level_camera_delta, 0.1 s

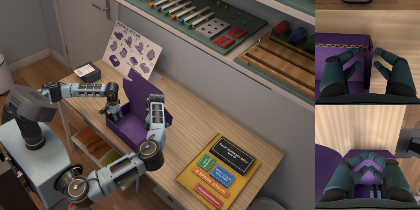R 68 1111 862, 0 100 0, -68 0 -73, 0, tips 18 -5 131, 19 8 132, -19 9 132, -19 -5 132. L -155 1218 1017, 0 100 -1, -73 1 68, 32, tips 19 24 130, 19 -25 130, -19 -24 131, -19 23 130. Base. Camera 2031, 6 73 68, 100 -8 0

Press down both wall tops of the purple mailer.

R500500500t500504498i500494497m500495498r500505498 L500500500500500500503t500502501i500499501m500498500r500502501 B500500500
